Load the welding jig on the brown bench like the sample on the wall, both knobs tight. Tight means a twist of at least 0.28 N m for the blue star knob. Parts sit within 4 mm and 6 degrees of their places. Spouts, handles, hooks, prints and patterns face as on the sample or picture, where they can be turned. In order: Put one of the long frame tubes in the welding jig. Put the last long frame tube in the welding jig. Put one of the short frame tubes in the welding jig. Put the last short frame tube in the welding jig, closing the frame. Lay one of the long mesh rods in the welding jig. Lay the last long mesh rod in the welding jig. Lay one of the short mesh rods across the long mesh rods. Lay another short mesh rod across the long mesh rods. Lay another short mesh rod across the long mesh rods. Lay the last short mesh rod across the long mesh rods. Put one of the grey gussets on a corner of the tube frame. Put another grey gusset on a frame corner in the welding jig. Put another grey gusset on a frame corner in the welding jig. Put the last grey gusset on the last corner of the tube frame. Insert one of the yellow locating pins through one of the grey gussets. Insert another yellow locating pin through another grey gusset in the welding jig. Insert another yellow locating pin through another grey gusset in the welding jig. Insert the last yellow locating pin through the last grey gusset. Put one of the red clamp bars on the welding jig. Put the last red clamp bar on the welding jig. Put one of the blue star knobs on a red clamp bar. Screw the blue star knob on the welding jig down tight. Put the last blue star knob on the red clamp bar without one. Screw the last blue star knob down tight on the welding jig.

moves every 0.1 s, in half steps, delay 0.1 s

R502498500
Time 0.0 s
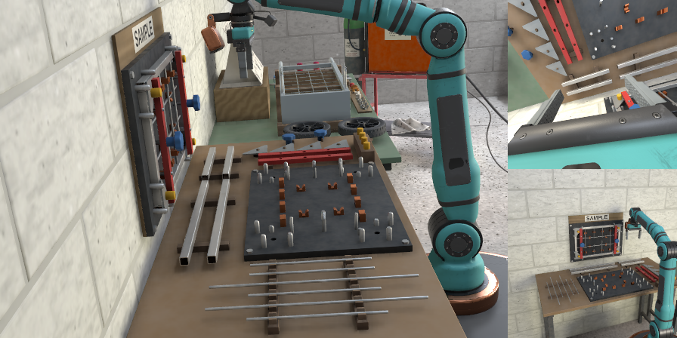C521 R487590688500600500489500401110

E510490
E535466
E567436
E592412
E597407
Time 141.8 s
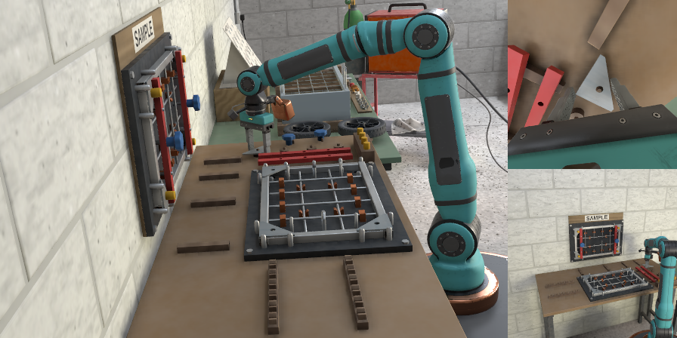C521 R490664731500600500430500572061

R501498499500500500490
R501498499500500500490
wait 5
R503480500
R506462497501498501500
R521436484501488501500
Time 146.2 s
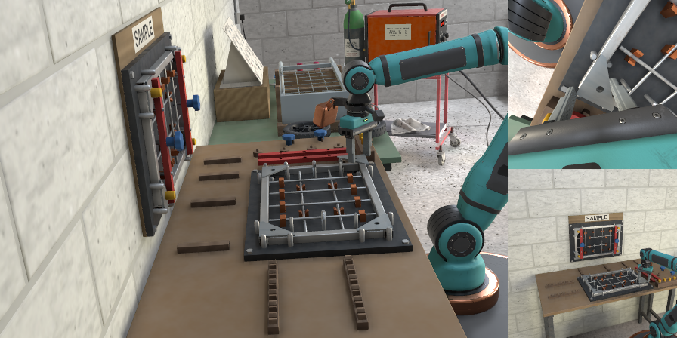C521 R562654672499600500428500430061

R500520500
R500522500
R500518500
R500512500
R500506500
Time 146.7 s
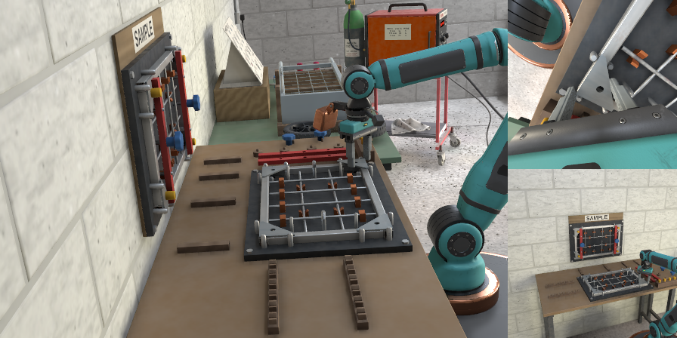C521 R562658672500600500428500430061

hold
hold
hold
R501500499500500500515
hold
hold
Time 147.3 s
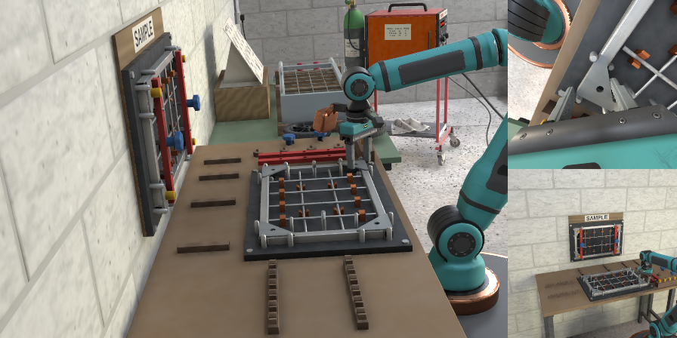C521 R562659672500600501428500430073

hold
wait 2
R500484500
R500466503
R506440514
R512424531
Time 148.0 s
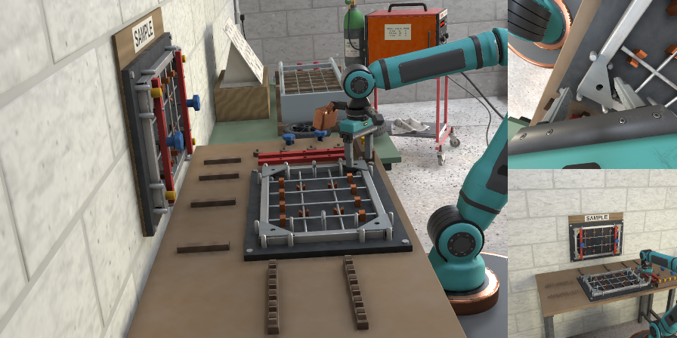C521 R562656672500600500428500430076

R522430558
R529450582
R535472601500500500500
R537488608
R537498608
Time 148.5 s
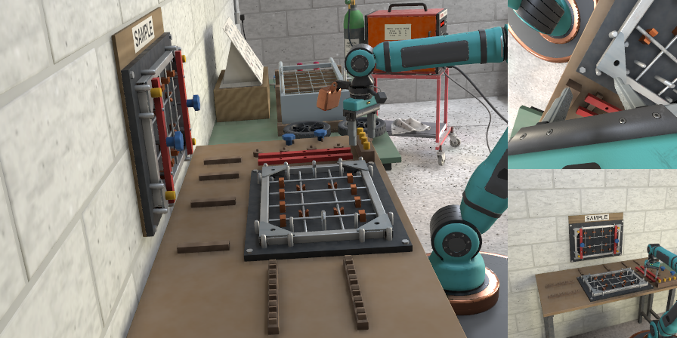C521 R567645686499600500428499430076

R533508596
R528514577
R516516549
R509514525
R503510508
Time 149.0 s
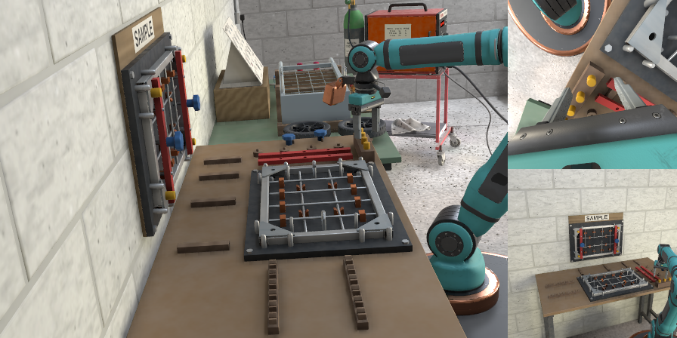C521 R573647702499600500428499430076

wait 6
R500500500
hold
hold
hold
R499512501500500500462
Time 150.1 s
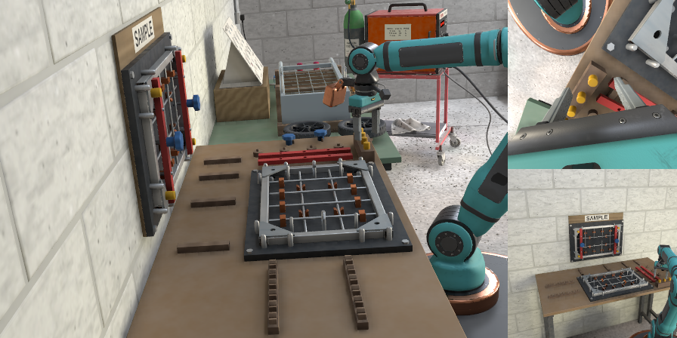C521 R573648703500600500428500430076

R497526500
R497540500
R499544499
R500538500
R500524500
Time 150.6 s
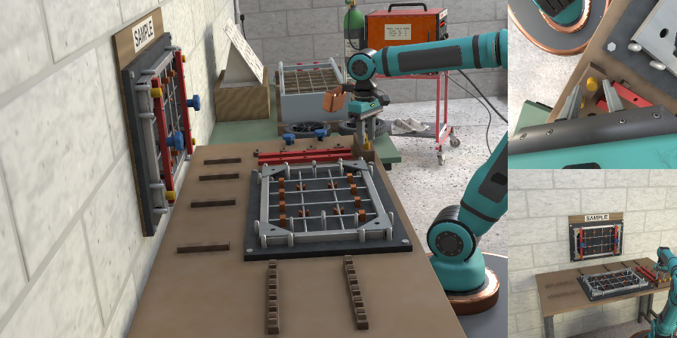C521 R572653703500600500428500430038

R501512501
hold
hold
hold
R500498500500500500462
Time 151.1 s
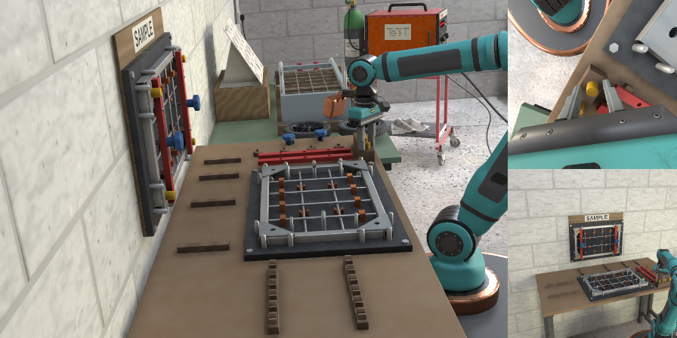C521 R572657703500600500428500430038

hold
hold
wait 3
R500484500
R500468500
R501442501
